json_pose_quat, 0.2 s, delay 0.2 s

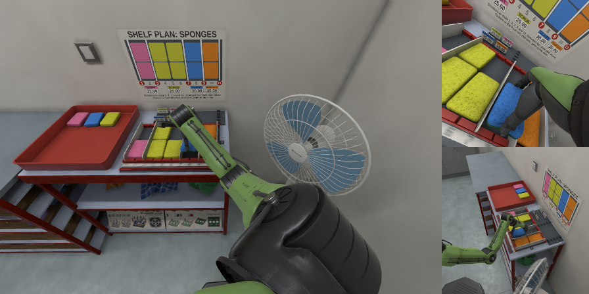R 594 -399 73, -2 3 -100, 66 -75 -4, 96, tips 15 -11 123, 21 99 126, 4 102 125, -13 98 121. Base. Head -49 46. Camera 103 -61 617, 46 -52 -72, -75 -66 0
{"arm": {"position": [0.594, -0.399, 0.073], "rotation": [0.019, -0.937, -0.350, 0.004], "gripper": 0.096, "thumb": [0.015, -0.011, 0.123], "index": [0.021, 0.099, 0.126], "middle": [0.004, 0.102, 0.125], "ring": [-0.013, 0.098, 0.121]}, "base": [0.000, 0.000, 0.000], "head": [-0.851, 0.798]}

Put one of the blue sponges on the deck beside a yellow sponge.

{"arm": {"position": [0.594, -0.399, 0.036], "rotation": [0.022, -0.937, -0.350, -0.001], "gripper": 0.082, "thumb": [0.015, -0.007, 0.125], "ring": [-0.013, 0.097, 0.121]}, "head": [-0.850, 0.798]}
